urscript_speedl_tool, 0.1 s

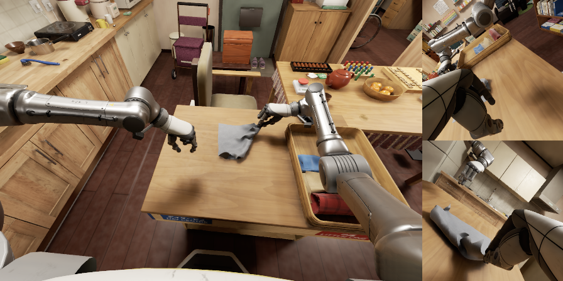R 226 580 570, -52 86 6, -85 -52 10, 0, tips 16 38 136, 19 49 133, 7 48 68, -12 46 60. L -97 515 375, 0 100 0, -100 0 0, 18, tips 15 -27 134, 16 -75 136, 7 -46 80, -11 -44 71. Base. Camera 638, 0 78 63, 100 0 0

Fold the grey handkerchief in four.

speedl(in_tool([-0.001, 0.059, 0.036, 0.00, 0.00, 0.00]), a=5) # right
rq_move(255) # right
set_thumb([0.000, 0.000, 0.000]) # right
set_index([0.000, 0.000, 0.000]) # right
set_middle([0.000, 0.000, 0.000]) # right
set_ring([0.000, 0.000, 0.000]) # right
speedl(in_tool([0.000, 0.000, 0.000, 0.00, 0.00, 0.00]), a=5) # left
rq_move(211) # left
set_thumb([0.000, 0.000, 0.000]) # left
set_index([0.000, 0.000, 0.000]) # left
set_middle([0.000, 0.000, 0.000]) # left
set_ring([0.000, 0.000, 0.000]) # left
set_base([0.000, -0.064, 0.00])
